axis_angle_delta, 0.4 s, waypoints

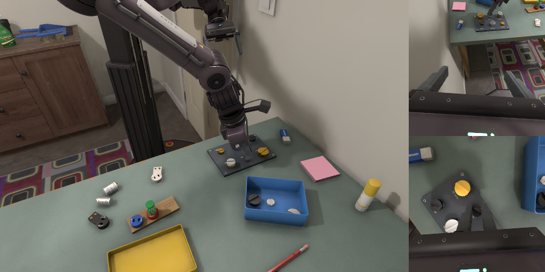R 473 -373 41, 34 7 -94, 18 -98 0, 18. L 326 12 175, 38 -65 -66, -88 -47 -4, 110. Camera 512 -910 548, -23 73 -64, 96 26 -5

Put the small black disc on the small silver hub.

right position: 0.0 0.0 -0.6; rotation: 0.46 0.05 -0.89 0.5; gripper: 0.0
left position: 0.0 0.0 0.0; rotation: -0.30 -0.95 0.06 0.1
